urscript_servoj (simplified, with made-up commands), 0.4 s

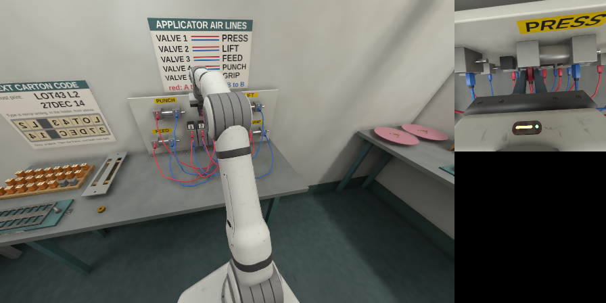R joints 12 28 65 -3 59 7, 742 -152 277, 45 -14 -88, -30 -95 -1, 16. Torso joints 375. Base. Head -29 37. Camera 1 107 601, 70 -39 -60, -49 -87 0
servoj([0.2060, 0.4905, 1.1416, -0.0483, 1.0237, 0.1162])
rq_move(218)
set_torso([0.375])
set_base([0.000, 0.000, 0.0000])
set_head([-0.5078, 0.6452])

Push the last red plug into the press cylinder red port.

servoj([0.2051, 0.4882, 1.1437, -0.0490, 1.0308, 0.1185])
rq_move(194)
